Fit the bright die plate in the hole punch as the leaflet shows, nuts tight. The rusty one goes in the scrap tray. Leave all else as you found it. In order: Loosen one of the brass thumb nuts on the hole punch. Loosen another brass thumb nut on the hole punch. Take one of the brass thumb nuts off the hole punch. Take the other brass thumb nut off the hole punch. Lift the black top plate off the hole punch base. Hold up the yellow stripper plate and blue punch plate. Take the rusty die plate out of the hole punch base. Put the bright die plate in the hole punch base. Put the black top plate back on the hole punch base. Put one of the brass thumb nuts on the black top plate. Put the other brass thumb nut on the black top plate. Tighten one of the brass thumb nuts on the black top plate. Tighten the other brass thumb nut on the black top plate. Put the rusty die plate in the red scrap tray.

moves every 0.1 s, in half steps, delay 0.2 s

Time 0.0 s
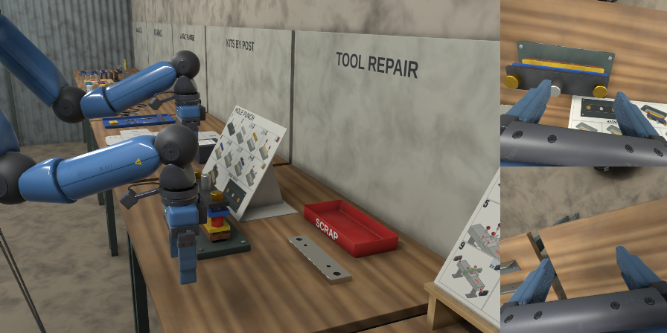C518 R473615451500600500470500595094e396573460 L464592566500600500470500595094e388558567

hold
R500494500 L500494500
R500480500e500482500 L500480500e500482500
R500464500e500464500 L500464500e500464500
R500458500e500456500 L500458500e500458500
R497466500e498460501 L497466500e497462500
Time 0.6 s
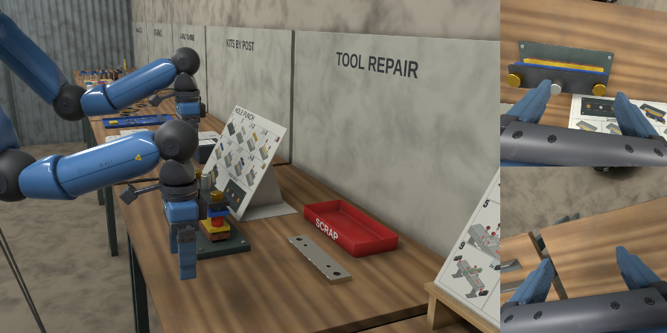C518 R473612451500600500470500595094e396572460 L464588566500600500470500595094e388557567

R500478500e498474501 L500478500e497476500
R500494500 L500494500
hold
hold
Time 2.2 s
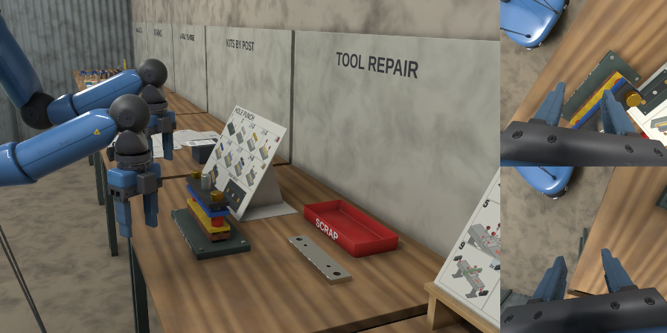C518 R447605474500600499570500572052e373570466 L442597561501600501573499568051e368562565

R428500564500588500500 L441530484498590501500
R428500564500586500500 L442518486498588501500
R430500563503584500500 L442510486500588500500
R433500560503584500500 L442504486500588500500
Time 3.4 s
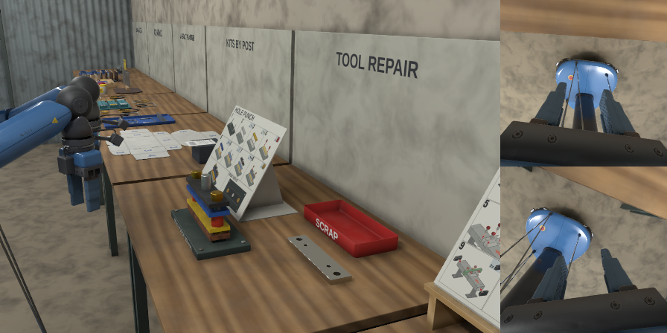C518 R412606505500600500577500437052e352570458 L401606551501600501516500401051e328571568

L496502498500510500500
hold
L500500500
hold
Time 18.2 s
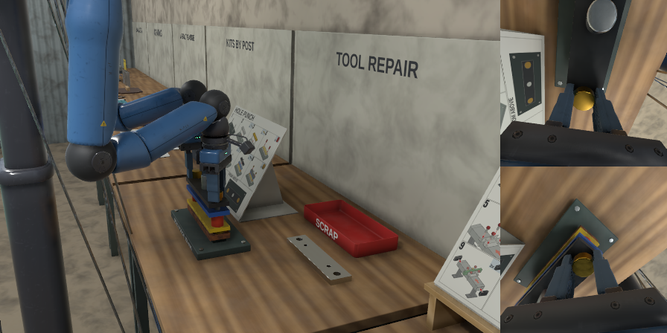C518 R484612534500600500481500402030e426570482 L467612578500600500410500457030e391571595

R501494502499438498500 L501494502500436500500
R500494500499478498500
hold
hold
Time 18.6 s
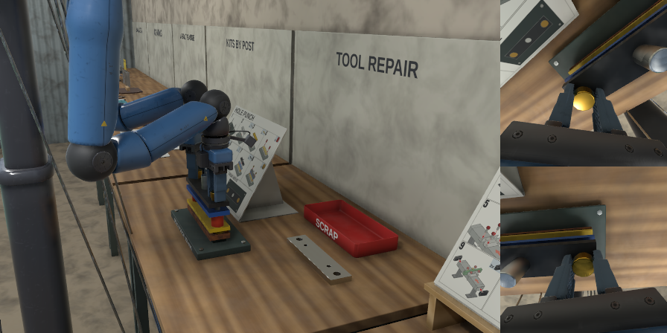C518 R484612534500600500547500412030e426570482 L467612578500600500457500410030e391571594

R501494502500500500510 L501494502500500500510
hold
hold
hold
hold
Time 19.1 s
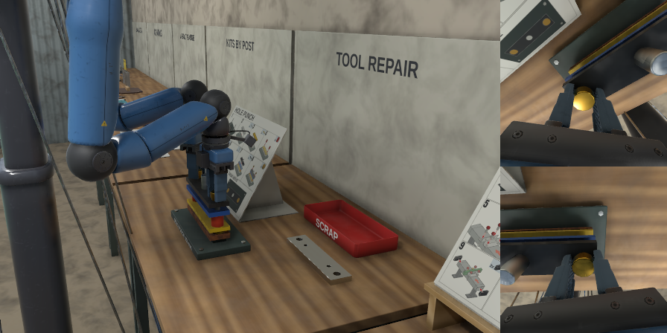C518 R484612534500600500549500413037e426570482 L467612578499600500458500409030e391571594

hold
R499502498500508500500 L498502501500508500500
R499500498500548500500 L498500501500546500500
R499500498500588500500 L500500500500588500500
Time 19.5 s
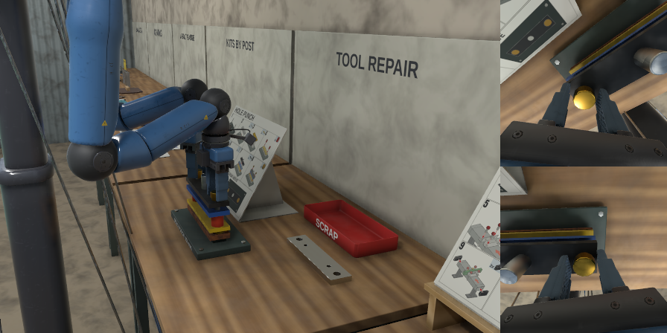C518 R484611534500600500549500413040e426570482 L467611578500600500458500409040e392571594

R500500500500604500500 L500500500500606500500
R500500500500608500500 L500500500500608500500
R500500500500608500500 L500500500500608500500
R500500500500608500500 L500500500500608500500
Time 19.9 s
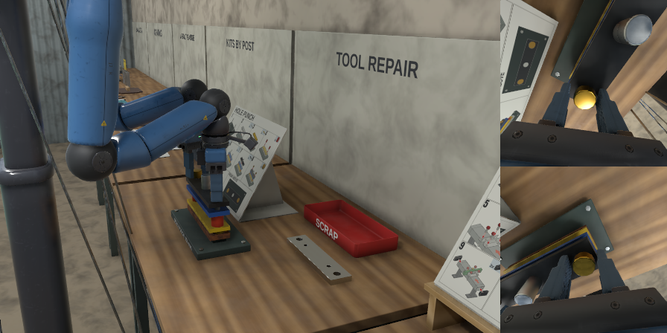C518 R484611534500600500495500400040e426570482 L467611579500600500416500445040e391571594

R500500500500608500500 L500500500500608500500
R500500500500608500500 L500500500500608500500
R500500500500610500500 L500500500500608500500
R498500501500610500500 L500500500500608500500
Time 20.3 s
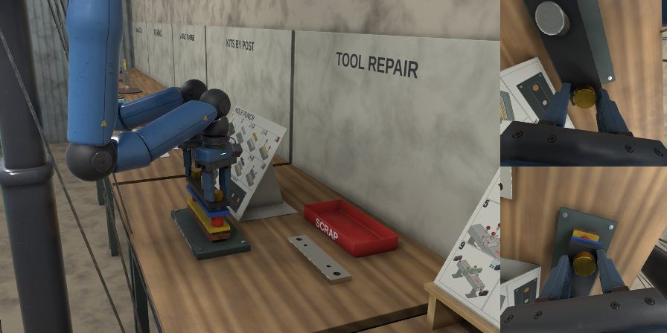C518 R484612534500600500423500436040e426570482 L467611579500600500403500525040e391571594

R498500501500608500500 L500500500500610500500
R500500500500608500500 L500500500500608500500
R500500500500608500500 L499500498500608500500
R500500500500608500500 L499500498500608500500
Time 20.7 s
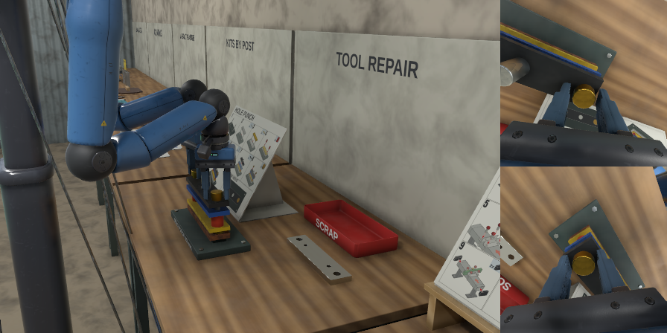C518 R484612534500600500401500515040e426570481 L467611579500600500454500589040e391571594

R500500500500608500500 L500500500501608502500
R500500500501608502500 L500500500501608502500
R500500500501608502500 L500500500500608500500
R500500500500608500500 L500500500500608500500
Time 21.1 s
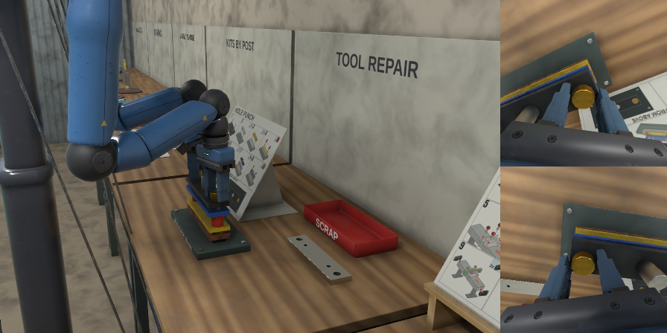C518 R484612534500600500444501583040e426570482 L467612578500600500534500594040e391571594

R500500500500608500500 L500500500500610500500
R500500500500608500500 L500500500500610500500
R500500500500610500500 L500500500500608500500
R500500500500608500500 L500500500500608500500
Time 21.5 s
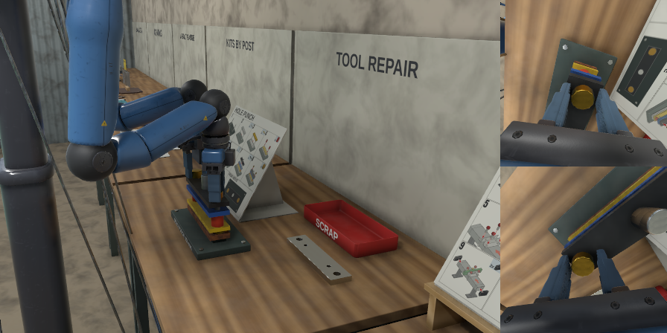C518 R484612534500600500524500597040e426570482 L467612578500600500593500538040e391571594

R500500500500608500500 L500500500500608500500
R500500500500602500500 L500500500500600500500
R500500500500562500500 L500500500500562500500
R500500500500520500500 L500500500500522500500
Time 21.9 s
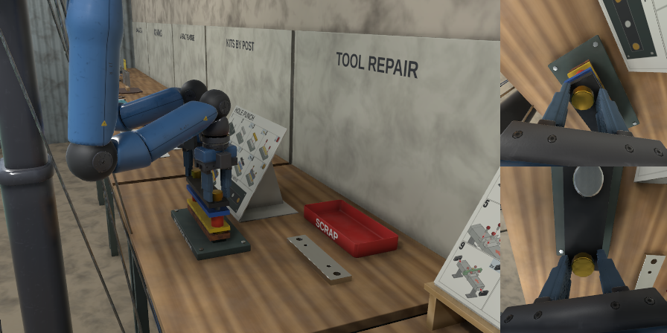C518 R484612534500600500588500547040e426570482 L467612578500600500590500457040e391571594

hold
R500500500500500500460 L500500500500498500460
hold
L500500500500500500500
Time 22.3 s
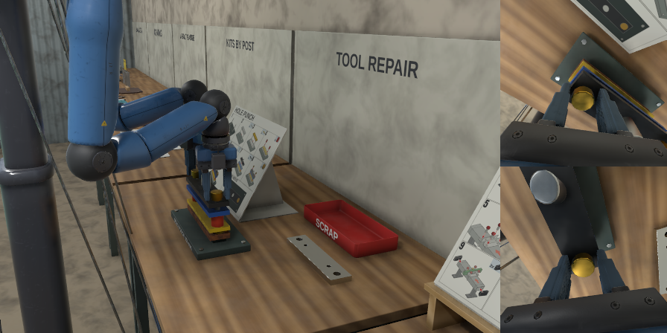C518 R484612534500600500598500521040e426570482 L467612578500600500574500433040e391571594

hold
hold
hold
R500498500502492499500 L500500500500492500500
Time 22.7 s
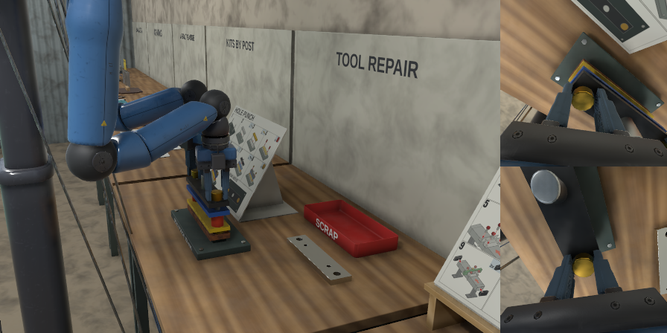C518 R484612534499600500598501521030e426570482 L467612579500600500575500434031e391571594

R500498500502454499500 L500500500500454500500
R500498500499412498500 L500500500500412500500
R500498500499394498500 L502498499500394500500
R503498500502392499500 L502498499500392500500
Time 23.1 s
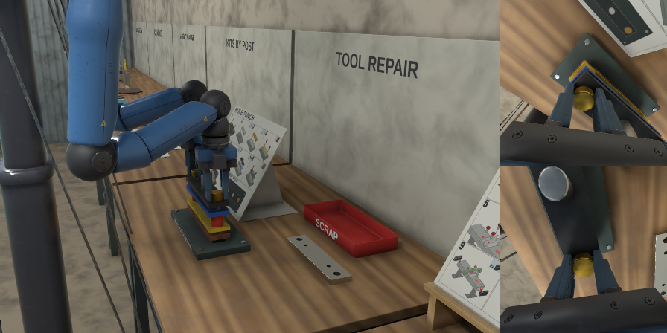C518 R484612534499600500593500536030e426570482 L467612579500600500584501446030e391571594

R503498500500392500500 L502498499500392500500
R503498500500392500500 L502498499500392500500
R501498502500392500500 L503498500500392500500
R501498502500392500500 L504498499500392500500
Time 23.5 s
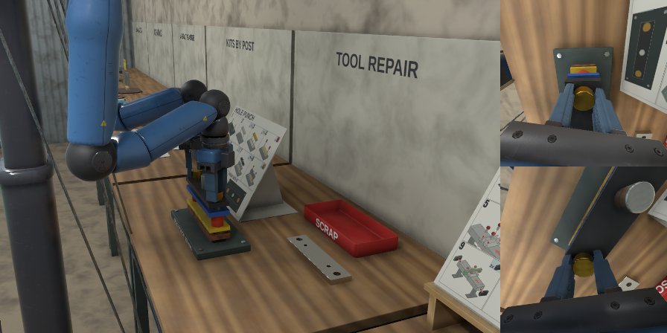C518 R484612534500600499537501593030e426570482 L467612579499600500597501525030e391571594

R501496502501390502500 L504498499502390499500
R501496502500390500500 L504498499502390499500
R501496502500392500500 L504498499500392497500
R501496502501392502500 L506498501500392497500
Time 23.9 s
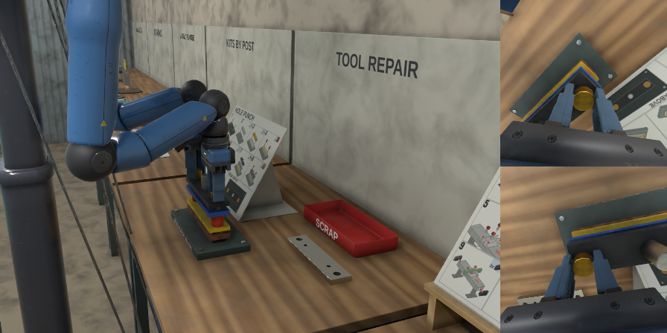C518 R484612534500600500456500590030e426570482 L467612578499600500547500588030e391571594

R501496502500392500500 L506496501502392499500
R501496502500392500500 L504496502502392499500
R501496502501392502500 L504496502502392499500
R501496502501390502500 L504496502502390499500
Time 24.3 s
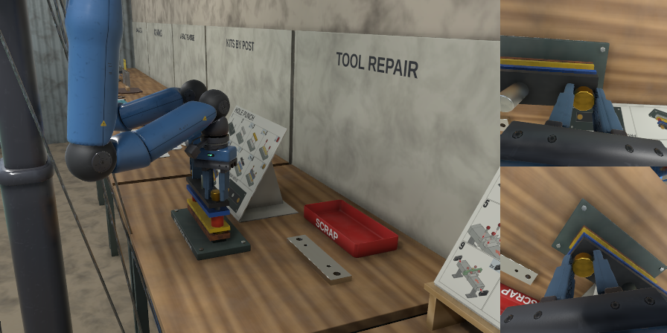C518 R484612534500600499404500528030e426570481 L467612578499600500466500594030e391571594

R500496503500390500500 L504496502502390499500
R500496503500392500500 L504496502503392500500
R500494503498392501500 L503496503503392500500
R500494503500392500500 L503496503500390500500
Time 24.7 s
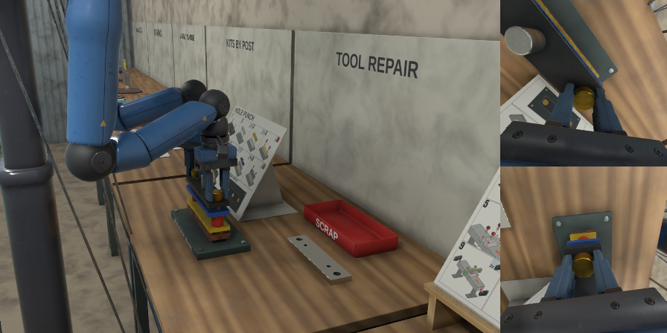C518 R484612534501600500415500448030e426570481 L467612578500600499408500538030e391571595

R500494503501392502500 L503496503500390500500
R498494501498392501500 L503496503500392500500
R498494501500390500500 L503494503500392500500
R500494500500398500500 L501494504501398502500
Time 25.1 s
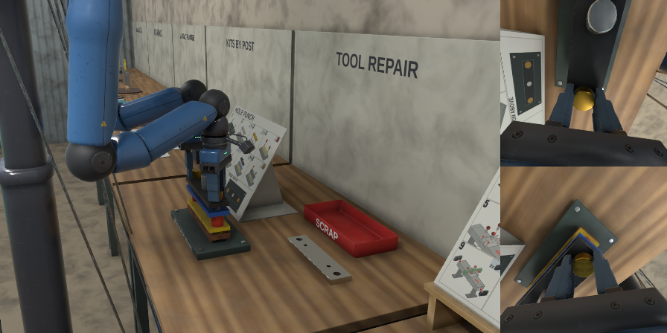C518 R484612534500600500481500402030e426570481 L467612578500600500410500457030e391571595

R500494500500438500500 L500494503500438500500
R500494500500480500500 L500494503500480500500
hold
hold
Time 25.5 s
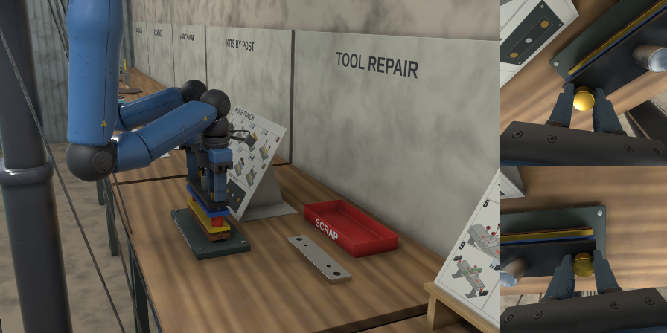C518 R484612534500600500547500412030e426570481 L467612578500600500457500410030e391571595

R500494500500500500510 L500494503500500500510
hold
hold
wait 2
L500500500
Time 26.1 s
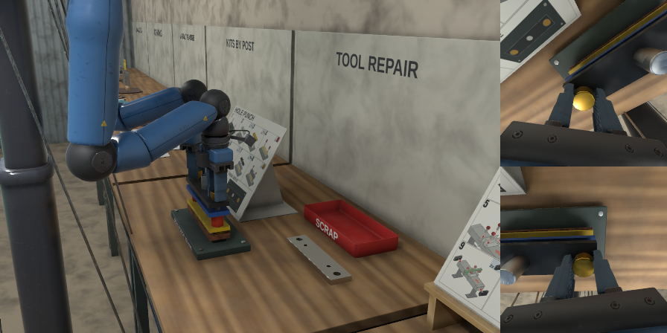C518 R484612534500600500549500413036e426570482 L467611578500600500458500409037e391571594

R500502500498526501500 L502502499500526500500
R500502500500570500500 L500500500500570500500
R500500500500598500500 L500500500500598500500
R499500498500606500500 L500500500500606500500
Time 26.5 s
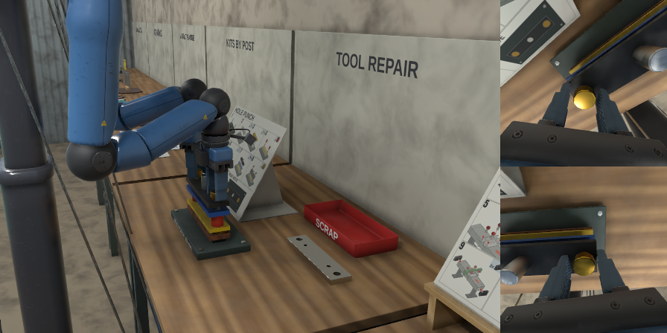C518 R484611534500600500541500409040e426570482 L467611579500600500451500413040e391571594

R497500500500608500500 L500500500500608500500
R498500501500610500500 L500500500500610500500
R500500500500608500500 L500500500500608500500
R502500499500608500500 L500500500500608500500
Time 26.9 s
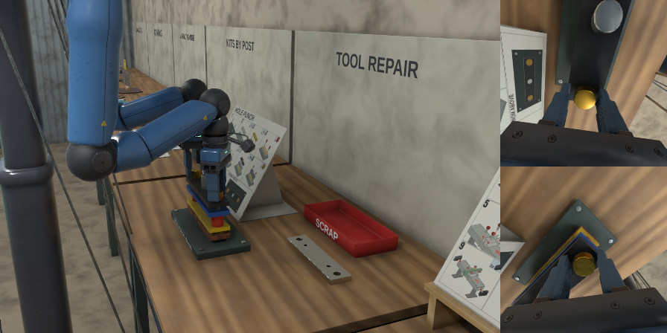C518 R484611534500600500465500406040e426570482 L467611579500600500404500473040e391571594

R500500500500608500500 L500500500500608500500
R500500500500608500500 L500500500500608500500
R500500500500608500500 L498500501500608500500
R500500500500608500500 L498500501500608500500
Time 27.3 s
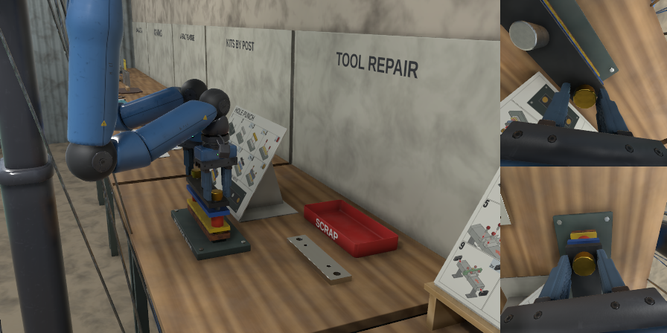C518 R484611534500600500407500463040e426570481 L468611578500600500415500553040e391571594

R500500500500608500500 L500500500500608500500
R500500500500610500500 L500500500500610500500
R500500500500610500500 L500500500500610500500
R500500500500608500500 L500500500500608500500
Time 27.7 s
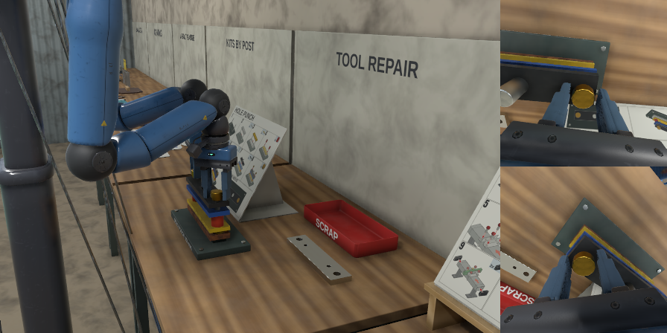C518 R484612534500600500410500544040e426570482 L467611579500600500482500598040e391571594

R500500500500608500500 L500500500500608500500
R500500500500608500500 L500500500500608500500
R500500500502608499500 L500500500500608500500
R500500500502608499500 L500500500500608500500
